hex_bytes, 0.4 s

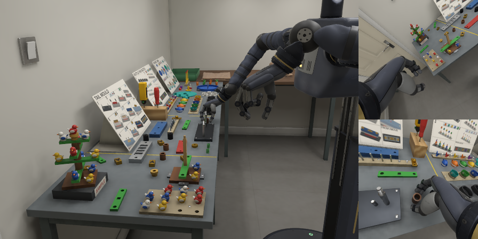R 141 552 1676, -24 93 -30, -78 0 63, 36, tips 15 21 125, 23 73 126, 6 72 126, -10 40 67, -21 39 60. L 195 242 769, 1 100 0, 97 -1 -25, 28, tips 14 -25 125, 23 -68 125, 6 -68 125, -10 -40 66, -21 -39 60. Base. Camera 1374, -1 31 95, 100 3 0

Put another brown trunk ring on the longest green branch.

800800800800800800D3C801865800800798801800798801800800800800800800800800800800800800B56800800800800800800800800800800800800800800800800800800
